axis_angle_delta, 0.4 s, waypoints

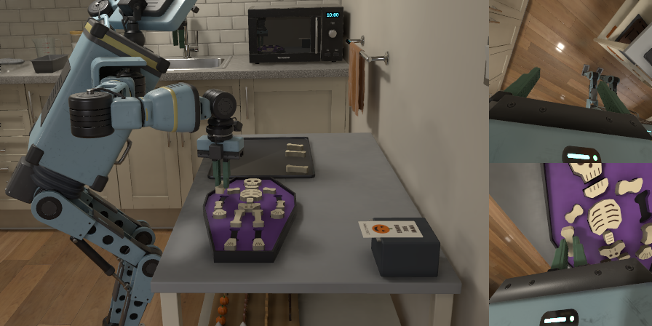R 268 -531 60, 0 0 -100, 83 -56 0, 11. L 376 441 321, 0 0 -100, 0 -100 0, 110. Base. Camera -89 -1840 555, 29 91 -31, 95 -31 -3

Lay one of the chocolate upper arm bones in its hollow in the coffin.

right position: -0.4 -0.8 -0.7; rotation: -0.09 0.03 1.00 4.4; gripper: 0.8
left position: 0.0 0.0 0.0; rotation: 0.95 -0.19 -0.25 0.1
base: 0.0 0.0 0.0
